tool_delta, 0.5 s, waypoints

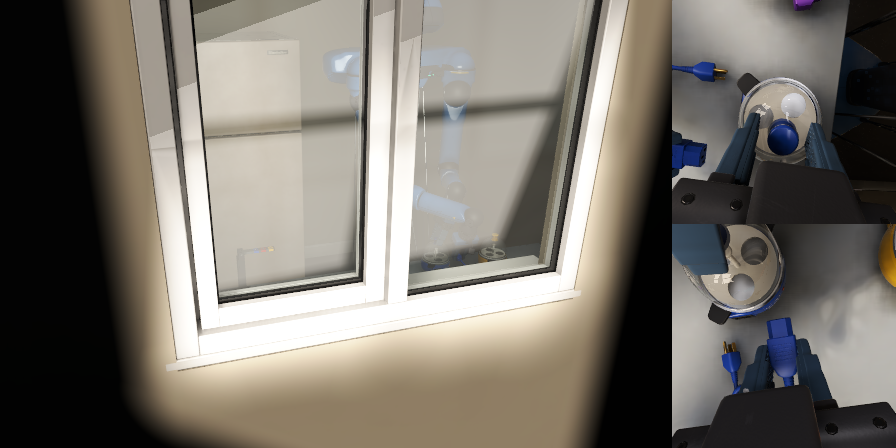R 491 979 2011, -9 91 41, 98 0 22, 26. L 421 958 2118, -30 95 -6, -21 0 98, 47. Base. Camera 1094, 0 39 92, 100 0 0

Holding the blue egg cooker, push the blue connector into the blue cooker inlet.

R500500500500500500474 L500500500500500500460 B500500500
